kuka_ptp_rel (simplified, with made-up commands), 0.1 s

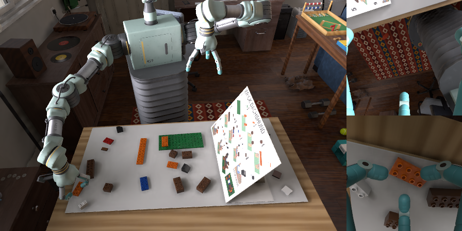R joints 81 44 -94 39 -114 93 -3, 594 -500 39, 0 0 -100, -86 50 0, 48, tips 0 -32 132, 28 16 132, -28 16 132. L joints 121 43 -84 124 -99 123 -48, 341 175 353, 0 0 -100, 0 -100 0, 142, tips 0 82 147, 71 -41 147, -71 -41 147. Torso joints 353. Base. Camera 1195 -185 906, -71 16 -68, 27 96 -5

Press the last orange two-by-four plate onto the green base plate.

R: GRIP(48.3)
